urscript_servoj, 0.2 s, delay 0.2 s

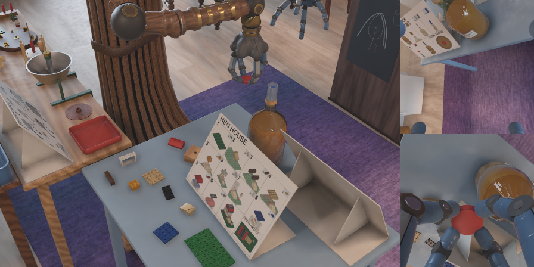R joints 45 66 -97 107 64 -90 93, 622 -144 332, 1 0 -100, 87 -50 0, 36, tips 0 -27 178, 27 0 178, -1 28 178, -28 0 178. L joints 43 13 -20 107 61 -108 15, 625 255 382, 27 -74 -61, -96 -26 -11, 195, tips 0 110 179, 110 0 179, 0 -110 179, -110 0 179. Torso joints 557. Base. Camera 1307 -1379 1257, -45 61 -65, 81 59 0
servoj([0.7805, 1.1497, -1.6989, 1.8638, 1.1240, -1.5701, 1.6316]) # right
rq_move(208) # right
set_thumb([0.000, -0.027, 0.178]) # right
set_index([0.027, 0.000, 0.178]) # right
set_middle([-0.001, 0.028, 0.178]) # right
set_ring([-0.028, 0.000, 0.178]) # right
servoj([0.7533, 0.2218, -0.3508, 1.8713, 1.0700, -1.8815, 0.2670]) # left
rq_move(0) # left
set_thumb([0.000, 0.110, 0.179]) # left
set_index([0.110, 0.000, 0.179]) # left
set_middle([0.000, -0.110, 0.179]) # left
set_ring([-0.110, 0.000, 0.179]) # left
set_torso([0.557])
set_base([0.000, 0.000, 0.0000])

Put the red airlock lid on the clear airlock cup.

servoj([0.7126, 1.2455, -1.5691, 1.7293, 1.2413, -1.6164, 1.5368]) # right
rq_move(228) # right
set_thumb([0.000, -0.009, 0.169]) # right
set_index([0.001, 0.000, 0.162]) # right
set_middle([0.000, 0.001, 0.162]) # right
set_ring([-0.001, 0.000, 0.162]) # right
servoj([0.7535, 0.2215, -0.3508, 1.8706, 1.0697, -1.8814, 0.2661]) # left
set_base([0.000, 0.000, 0.0003])
